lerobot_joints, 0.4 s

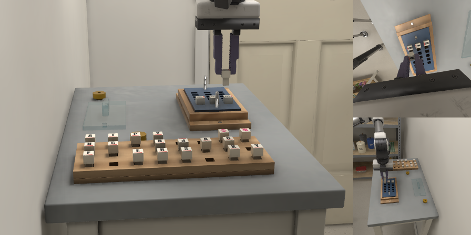R joints -17 108 91 125 76 79 8, 510 -283 955, 0 0 -100, 91 -42 0, 15. Torso joints 651. Base. Camera 1052 553 1168, -44 -84 -30, -88 47 0
{"j1.pos": -17.0, "j2.pos": 107.6, "j3.pos": 91.3, "j4.pos": 125.2, "j5.pos": 76.2, "j6.pos": 78.9, "j7.pos": 8.0, "grip.pos": 14, "t1.pos": 650.7, "forward.pos": 0.0, "left.pos": 0.0, "turn_left.pos": 0.0}

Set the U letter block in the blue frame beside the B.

{"j1.pos": -15.6, "j2.pos": 106.9, "j3.pos": 93.6, "j4.pos": 125.8, "j5.pos": 78.1, "j6.pos": 77.2, "j7.pos": 3.1, "grip.pos": 0, "t1.pos": 650.7, "forward.pos": -0.3, "left.pos": 0.0, "turn_left.pos": 0.0}
